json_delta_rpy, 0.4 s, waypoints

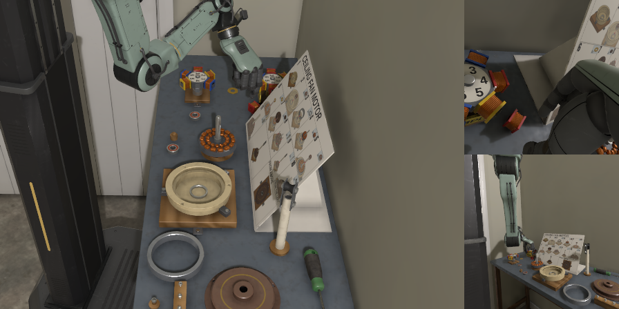R 366 325 84, -1 0 -100, 78 -63 -1, 25, tips 20 26 149, 19 87 150, 8 53 89, -13 48 79. Base. Camera 506 -1028 1019, -9 74 -66, 98 17 5

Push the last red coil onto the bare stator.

{"arm": {"position": {"x": 16.1, "y": -6.7, "z": -15.1}, "rotation": {"roll": 0.2, "pitch": -0.7, "yaw": -2.5}, "thumb": {"thumb_x": 0.2, "thumb_y": -0.2, "thumb_z": -0.1}, "index": {"index_x": -0.1, "index_y": 0.0, "index_z": -0.1}, "middle": {"middle_x": 0.0, "middle_y": 0.3, "middle_z": 0.0}, "ring": {"ring_x": 0.0, "ring_y": 0.0, "ring_z": 0.1}}}
